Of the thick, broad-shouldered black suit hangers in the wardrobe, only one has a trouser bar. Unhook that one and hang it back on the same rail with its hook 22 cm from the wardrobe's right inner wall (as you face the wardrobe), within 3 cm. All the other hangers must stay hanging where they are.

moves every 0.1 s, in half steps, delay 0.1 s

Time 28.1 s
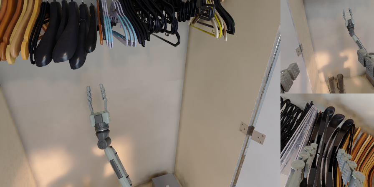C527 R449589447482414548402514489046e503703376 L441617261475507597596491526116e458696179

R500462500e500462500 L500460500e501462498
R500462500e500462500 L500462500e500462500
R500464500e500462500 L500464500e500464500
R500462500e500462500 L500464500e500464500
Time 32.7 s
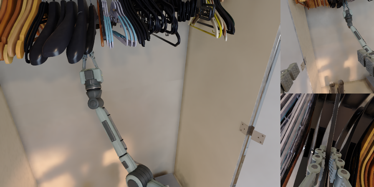C527 R445540448483414549402514490008e500652377 L441589261475507596596491526116e459666179

R504510461
R502532471
R502550484
R500568494
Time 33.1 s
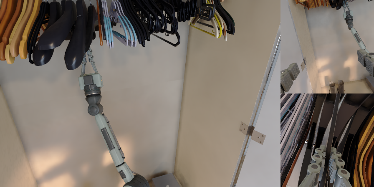C527 R446546440483414549402514490008e496662370 L441589261475507596596491526116e459666179

R501578498
R500582500
R500584500e528568506
R499588502
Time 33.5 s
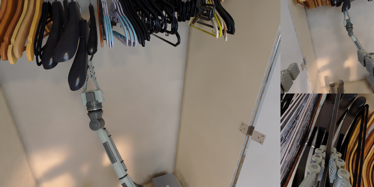C527 R446562440483414549402514490008e499673369 L441589261475507596596491526116e459666179

R499592502
R500598500
R500602500
R499604502
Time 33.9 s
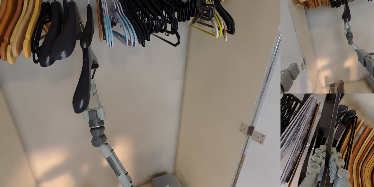C527 R446586440483414549402514490008e508692369 L441589261475507597596491526116e459666179

R501604503499498502500
R503604503
R509600505
R533588514e557548508
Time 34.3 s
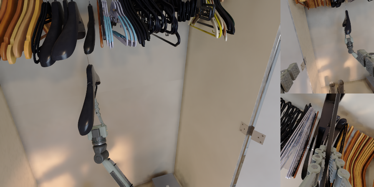C527 R447607440483414549402513488008e515701368 L441589261475507597596491526116e459666179

R559572524500498500500e569548515
R582540532
R593516537501498503500
R599502539
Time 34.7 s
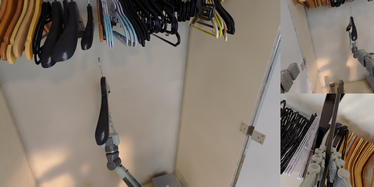C527 R461620446482414548402513487008e529712370 L441589261475507597596491526116e459666179

R599500539499500502500
R599498539499500502500
R599498537
R599498539501500503500
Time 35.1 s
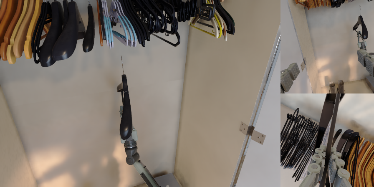C527 R486620455482414548402512486008e548717375 L441589261475507597596491526116e459667179

R599498539499498502500
R599498539499498502500e578502520
R599498537e578498520
R599498539501500503500e577494518
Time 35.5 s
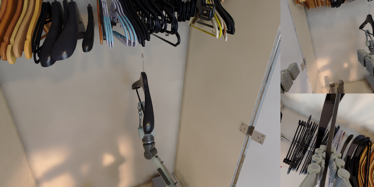C527 R508620464482414548402512484008e565718380 L441589261475507597596491526116e459667179

R597498538e575490515
R599498539499500502500e576486513
R599498539e578484510
R599498539499498502500
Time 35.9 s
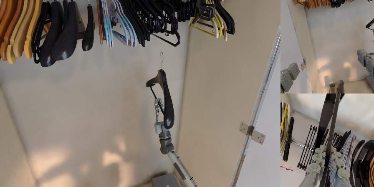C527 R527620471482414548402511483008e579716382 L441589261475507597596491526116e459667179

R598496536
R595488531499500502500
R586482526499500504500
R570484519
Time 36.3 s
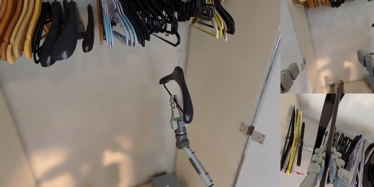C527 R548618478482414548402510482008e596710384 L441589261475507597596491526116e459667179

R550488514
R525492507
R508496501
hold
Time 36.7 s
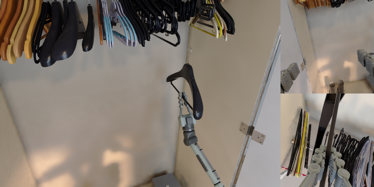C527 R557616481483414548402509482008e603707384 L441589261475507597596491526116e459667179

hold
R498476499
R498452499
R499426497e490478526
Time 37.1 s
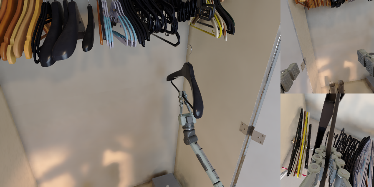C527 R557613481483414548402509482008e602707385 L441589261475507596596491526116e459666179

R501410498e483472534
R501398498
R499392497
R501388498
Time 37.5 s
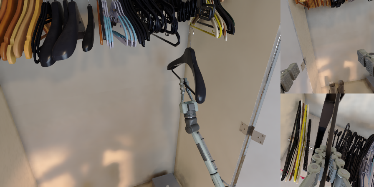C527 R557593481483414549402509482008e597701392 L441589261475507596596491526116e459666179

R501390498
R500394500
R500396500
R501402498
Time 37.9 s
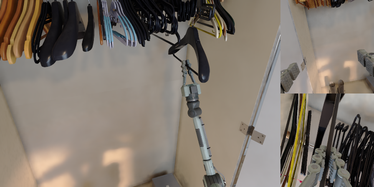C527 R557568481483414548402509482008e586691402 L441589261475507596596491526116e459666179

R501408498
R498416499
R497422503
R497432509
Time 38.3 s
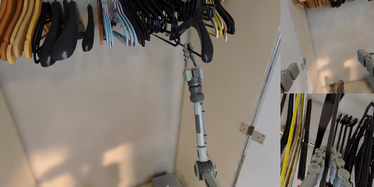C527 R557546481483414548402509482008e574674411 L441589261475507596596491526116e459666179

R496448518
R493470530
R490492539
R492506538
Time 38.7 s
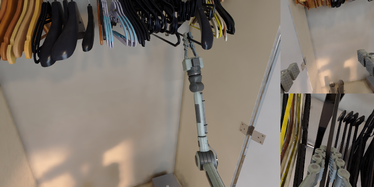C527 R556539487483414548402509482008e578664414 L441589261475507596596491526116e459667179

R495514530
R494520521
R496524518
R497526514
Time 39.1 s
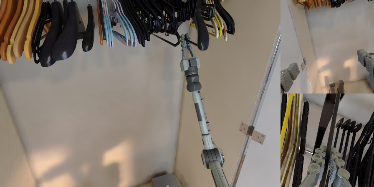C527 R555543492483414548402509482008e583663413 L441589261475507597596491526116e459667179

R499524508
R499512502
hold
hold
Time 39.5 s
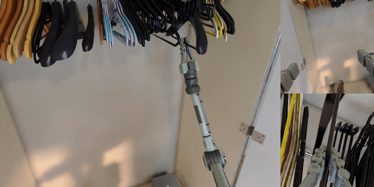C527 R555546493483414548402509482008e584664413 L441589261475507597596491526116e459666179

R500502500500500500538
hold
hold
hold
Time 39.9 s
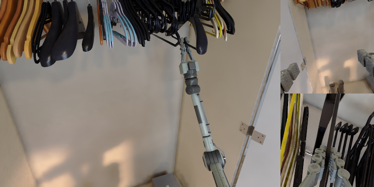C527 R555546493483414549402509482010e584664413 L441589261475507597596491526116e459666179

hold
hold
hold
hold
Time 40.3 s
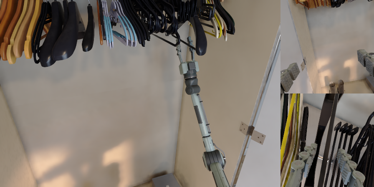C527 R555546493483414548402509482046e584665413 L441589261475507596596491526116e459666179

R500502500
R501516496
R505532493
R509546488
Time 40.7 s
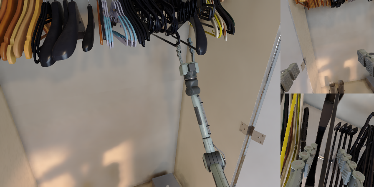C527 R555550492483414549402509482046e585668412 L441589261475507597596491526116e459666179

R510554485
R508558477
R509560471
R506558466
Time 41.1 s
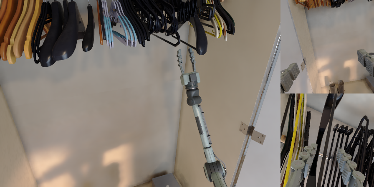C527 R557561488483414549402509482046e586678409 L441589261475507597596491526116e459666179

R508554462
R505546468
R502534477
R500516487
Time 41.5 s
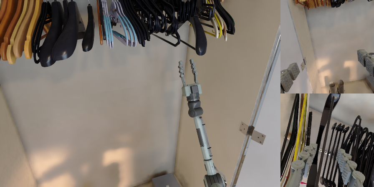C527 R558573481483414549402509482046e586691402 L441589261475507597596491526116e459666179

hold
hold
hold
hold
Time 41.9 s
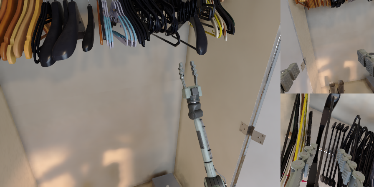C527 R558574480483414548402509482046e587693401 L441589261475507597596491526116e459666179

hold
hold
hold
hold
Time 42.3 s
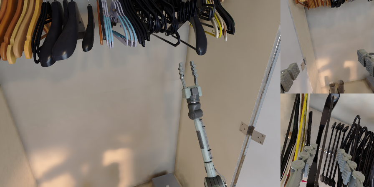C527 R558574480483414548402509482046e587693401 L441589261475507596596491526116e459666179

hold
hold
hold
hold
hold
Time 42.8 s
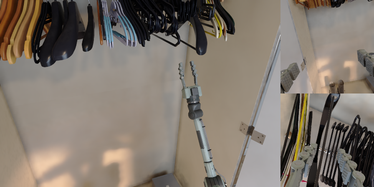C527 R558574480483414548402509482046e587693401 L441589261475507596596491526116e459666179

hold
hold
hold
hold
hold
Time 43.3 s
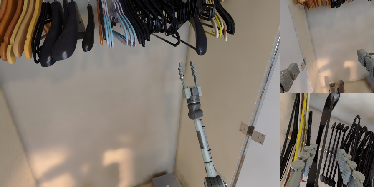C527 R558574480483414548402509482046e587693401 L441589261475507596596491526116e459666179

hold
hold
hold
hold
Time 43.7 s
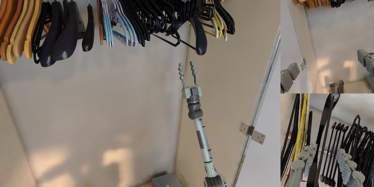C527 R558574480483414548402509482046e587693401 L441589261475507596596491526116e459666179

done
